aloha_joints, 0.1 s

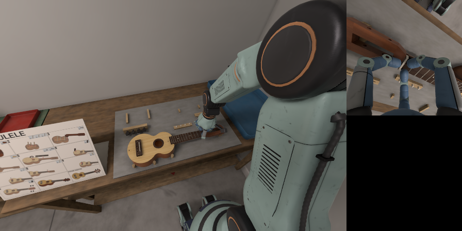R joints 9 15 125 0 32 -99, 366 -66 74, 1 -2 -100, 0 100 -2, 16, tips 0 -16 132, 12 8 132, -15 8 132. Torso joints 263. Base. Camera 48 190 667, 62 -16 -77, -26 -97 0
[0.158, 0.254, 2.174, 0.009, 0.557, -1.730, 0.11, 0.000, -0.016, 0.132, 0.012, 0.008, 0.132, -0.015, 0.008, 0.132, 0.263, 0.000, 0.000, 0.000]

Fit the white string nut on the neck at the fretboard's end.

[0.158, 0.246, 2.173, 0.008, 0.566, -1.730, 0.11, 0.000, -0.016, 0.132, 0.013, 0.008, 0.132, -0.013, 0.008, 0.133, 0.263, 0.000, 0.000, 0.000]
